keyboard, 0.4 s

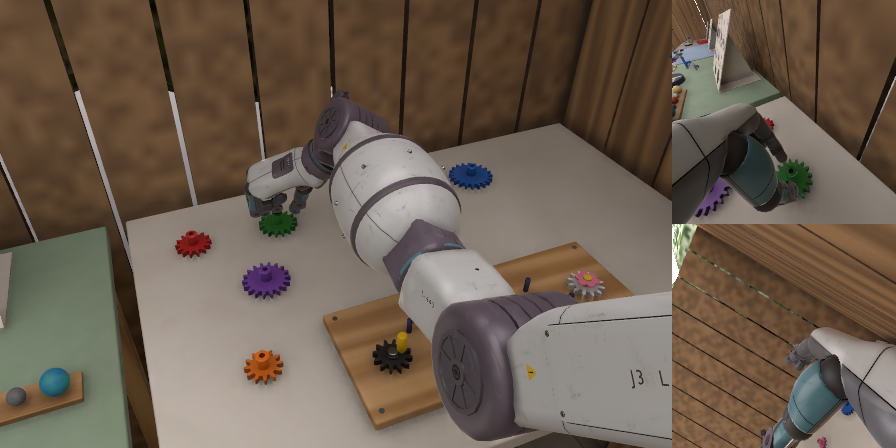R 467 319 706, -99 -10 13, 14 -6 99, 119, tips 21 -14 152, 30 130 154, 6 130 155. L -116 616 835, -5 92 39, 99 -1 14, 18, tips 21 -31 153, 23 -85 155, 9 -54 93. Camera 667, -2 62 79, 100 2 0

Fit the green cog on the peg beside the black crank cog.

L> a6 f7 w6 x1 thumb 0 -2 0 index 0 1 1
